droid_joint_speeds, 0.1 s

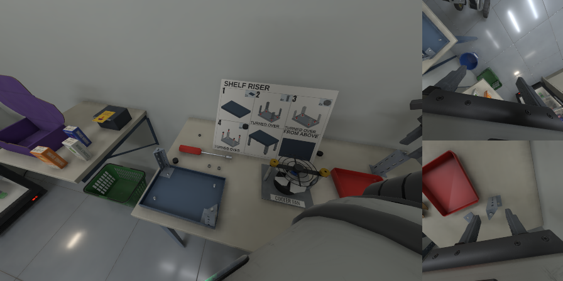R joints 102 110 -98 51 -95 90 -98, 102 -764 147, 0 0 -100, 63 -77 0, 55. L joints 106 73 -81 109 103 -112 39, 369 350 310, 0 0 -100, 0 100 0, 110. Torso joints 483. Base. Head -26 46. Camera 113 -35 497, 63 -30 -72, -44 -90 0

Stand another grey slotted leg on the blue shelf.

[0.09, -0.02, -0.46, -0.03, 0.21, -0.31, 0.01, 0.50, 0.00, 0.00, 0.00, 0.00, 0.00, 0.00, 0.00, 0.00, 0.000, 0.000, 0.000, 0.00, 0.00, 0.00]
